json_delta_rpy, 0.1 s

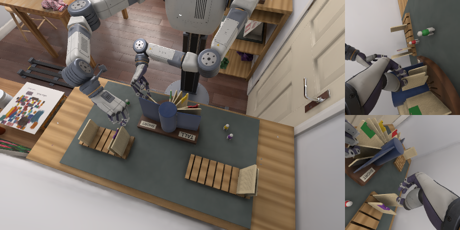R 701 -157 1074, 38 5 -92, 0 100 6, 16, tips 15 31 124, 24 62 126, 6 62 125, -10 40 66, -21 39 59. L 520 -113 1007, 51 71 -49, -83 56 -4, 0, tips 16 -39 124, 24 -54 125, 7 -54 125, -10 -43 56, -22 -41 51. Base. Camera 910 128 1678, -43 -13 -89, -27 96 -1

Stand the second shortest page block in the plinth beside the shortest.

{"left": {"position": {"x": 1.0, "y": 1.3, "z": -2.1}, "rotation": {"roll": 0.1, "pitch": -0.1, "yaw": -0.1}}}
